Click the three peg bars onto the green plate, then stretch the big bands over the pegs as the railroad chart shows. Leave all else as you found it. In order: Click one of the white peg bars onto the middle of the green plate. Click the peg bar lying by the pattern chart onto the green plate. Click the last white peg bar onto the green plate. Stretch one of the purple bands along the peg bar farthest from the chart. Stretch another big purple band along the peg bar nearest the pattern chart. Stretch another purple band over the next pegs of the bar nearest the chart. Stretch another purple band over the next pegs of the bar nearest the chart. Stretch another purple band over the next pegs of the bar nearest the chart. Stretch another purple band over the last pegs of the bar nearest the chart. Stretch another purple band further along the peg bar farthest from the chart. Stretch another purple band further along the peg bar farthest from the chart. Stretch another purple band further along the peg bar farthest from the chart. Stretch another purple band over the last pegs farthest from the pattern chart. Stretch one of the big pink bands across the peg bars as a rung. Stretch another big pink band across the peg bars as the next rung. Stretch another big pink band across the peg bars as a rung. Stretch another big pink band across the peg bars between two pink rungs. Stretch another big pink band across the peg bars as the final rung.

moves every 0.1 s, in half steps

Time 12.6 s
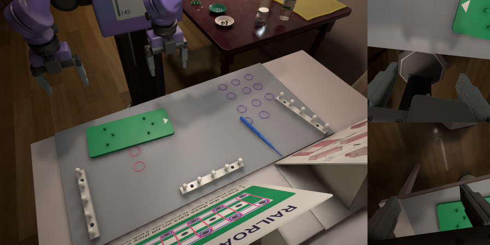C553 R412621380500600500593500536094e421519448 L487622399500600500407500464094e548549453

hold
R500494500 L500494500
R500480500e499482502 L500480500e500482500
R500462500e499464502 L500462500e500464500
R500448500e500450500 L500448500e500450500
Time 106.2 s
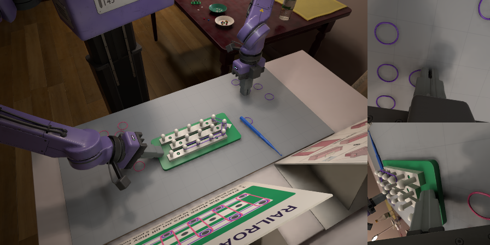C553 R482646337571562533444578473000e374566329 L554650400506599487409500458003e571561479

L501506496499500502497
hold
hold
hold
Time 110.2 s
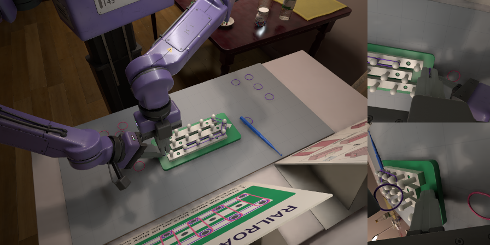C553 R482646337571562533444578474000e374566329 L486629329506599487409500458001e527559406

hold
hold
L503526497502498501500
L505546497
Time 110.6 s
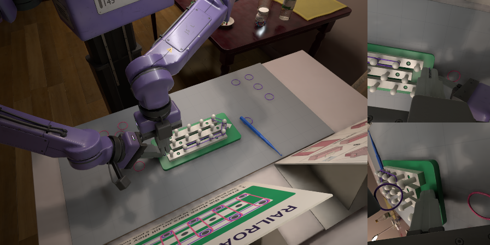C553 R482646337571562533444578474000e374566329 L486630329506599487409500458001e527559406

L519550505
L536536512
L549518519e541506517
L554508522e548502523
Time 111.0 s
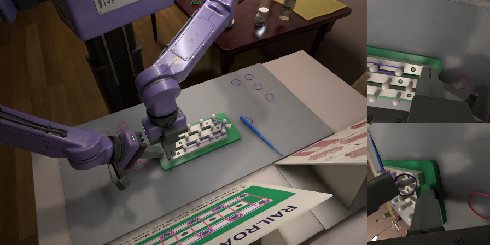C553 R482646337571562533444578474000e374566329 L491637331506599488409500458001e529561407

L554504522e546500522
L556502525e547496525
L557502525e545494524
L558502523e546494529
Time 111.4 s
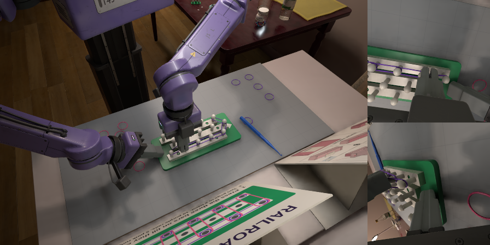C553 R482646337571562533444578474000e374566329 L500637335506599487409500458001e538561412

L547504516e535498524
L532510511
L517520506
L507530506
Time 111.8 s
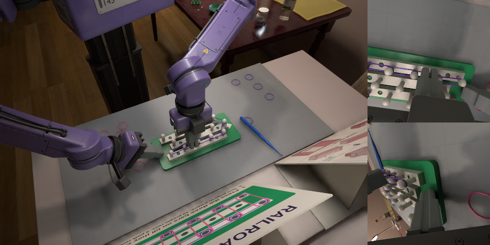C553 R482646337571562533444578474000e374566329 L505638338505599487409499458002e542561415

L506534500
L509530490
L511510482
L512492476
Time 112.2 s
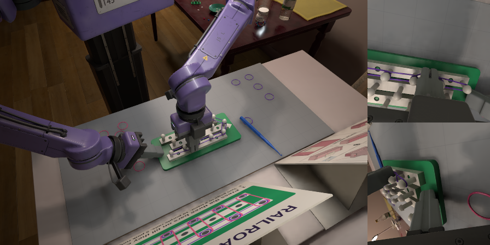C553 R482646337571562533444578473000e374566329 L505642337505599488409499458002e541563414

L509488471
L507498467e477508486
L492508469e471514484
L480512474e464516478
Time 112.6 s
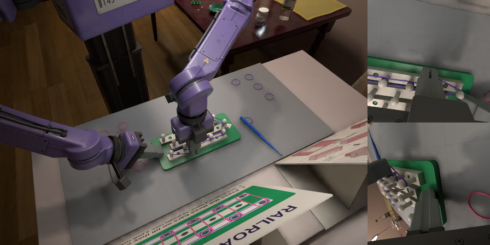C553 R482646337571562533444578474000e374566329 L506641333505599488409499458002e538564412

L480512482
hold
hold
hold
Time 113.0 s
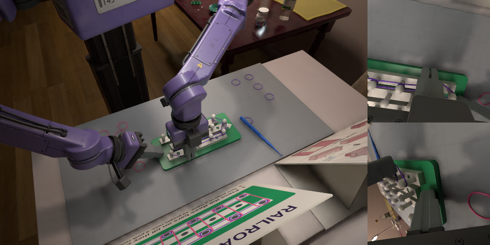C553 R482646337571562533444578473000e374566329 L503642331506599488409500458002e535565410

L502502494500498500510
L502502494500498500508
hold
hold
L501500496
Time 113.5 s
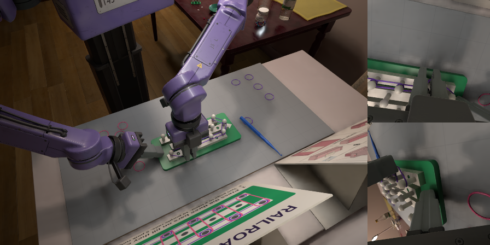C553 R482646337571562533444578473000e374566329 L503642331506599488410500457009e535565410

L501484496
L502466499
L510442509501492502500
L520432528501482504500e544458522
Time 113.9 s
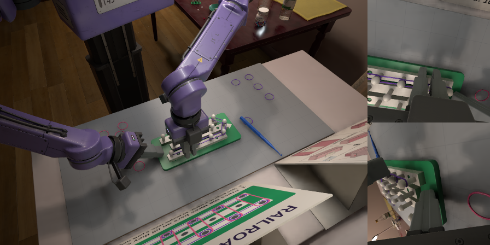C553 R482646337571562533444578474000e374566329 L503637332506599488410500456009e536561411

L536448559502470509500e569460543
L552478588503460511500e587474564
L563506607505456514500e593482580
L565518614507454514500e592488592
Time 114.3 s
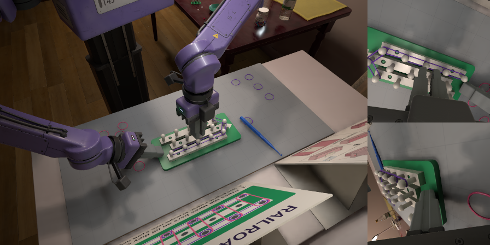C553 R482646337571562533444578474000e374566329 L510631344503599489421496439009e549556420

L565522616507454514500e581490595
L564524618509454513500e575496602
L564524618509452513500e566494604
L566526619509452513500e557500608
